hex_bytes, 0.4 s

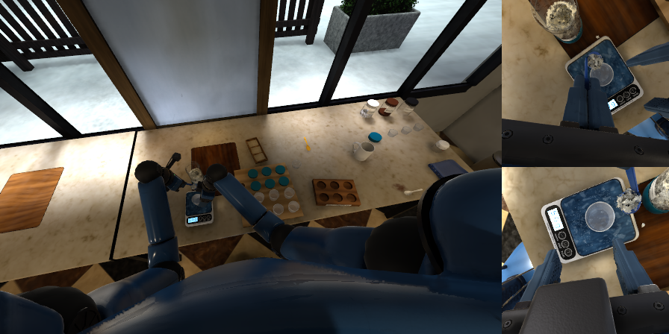R -214 764 329, -42 91 0, 0 0 100, 66. L -299 706 367, 10 94 31, 81 10 -57, 6. Base. Head -10 57. Camera 922, 0 84 54, 100 0 0

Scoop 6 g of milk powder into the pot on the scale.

8008008008008008004BD62192F9547F99AA7D0FFF800800800800800
